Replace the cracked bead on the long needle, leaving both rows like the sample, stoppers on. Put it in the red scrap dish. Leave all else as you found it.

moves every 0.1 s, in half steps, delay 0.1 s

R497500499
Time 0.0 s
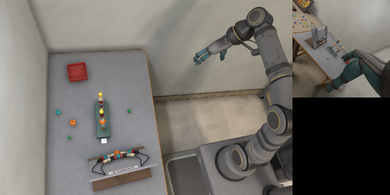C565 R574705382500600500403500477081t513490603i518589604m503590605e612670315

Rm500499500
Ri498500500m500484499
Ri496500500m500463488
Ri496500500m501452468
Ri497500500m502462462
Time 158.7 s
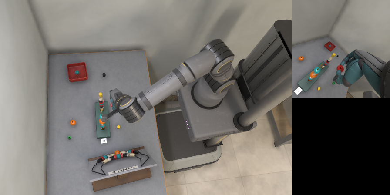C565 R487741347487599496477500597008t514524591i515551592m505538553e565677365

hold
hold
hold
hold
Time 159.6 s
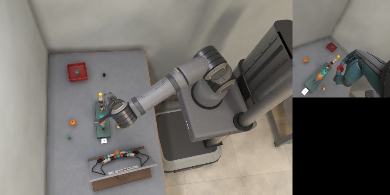C565 R482741344486599497477500597008t514524591i515551592m505538553e561681361

R478508497
R490508499
hold
hold
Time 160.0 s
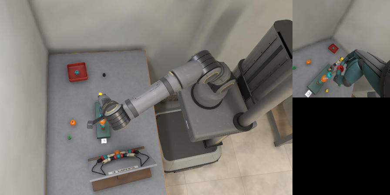C565 R478742343486599497477500597008t514524591i515551592m505538553e559683360

hold
R498506502
R498514502
R498520504
R500522502
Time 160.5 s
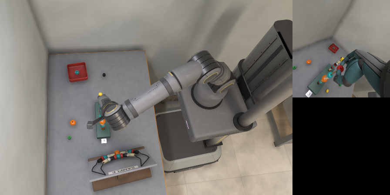C565 R478744343486599496477500597008t514524591i515551592m505538553e558683360

R500526502
R500534502
R500544502
R500550502
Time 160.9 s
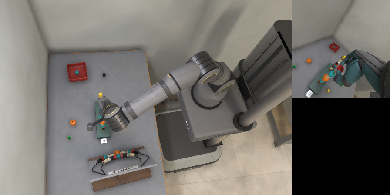C565 R478748343486599497477500597008t514524591i515551592m505538553e558684360

R500544500
R500532500
hold
R500504502
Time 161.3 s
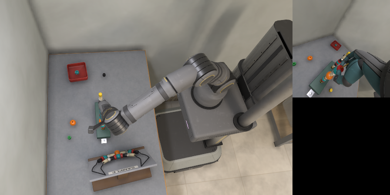C565 R478756343486599497477500597008t514524591i515551592m505538553e556685359

hold
hold
Rt501505498i501495499
Rt501500505i499503508m500500501
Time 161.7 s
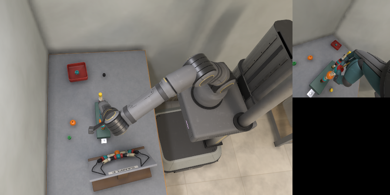C565 R478757343486599496477500597008t514524591i515551592m505538553e556685359

Rt500487513i497520514m500499504
Rt498473513i497532511m500499507
Rt499468508i499532504m500501506
Ri501518499m500500505
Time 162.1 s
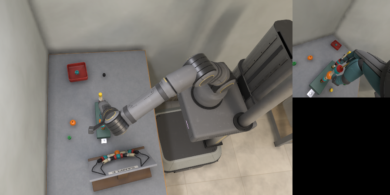C565 R478757343486599496477500597044t514502605i512580606m505537559e556685359

Rt499487499i501508499m500500504
Ri501503499
hold
Rt500502501i500498501
R508498503t500508501i500489501
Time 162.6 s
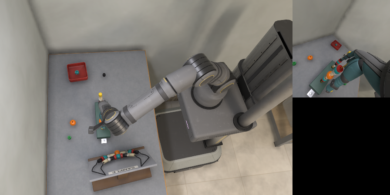C565 R478757343486599496477500597060t513490603i513588604m505537562e556685359

R519492507t500513501i500484501
R540486515
R557482524t500509500i500489500
R555494545499500506500t500505499i499488500
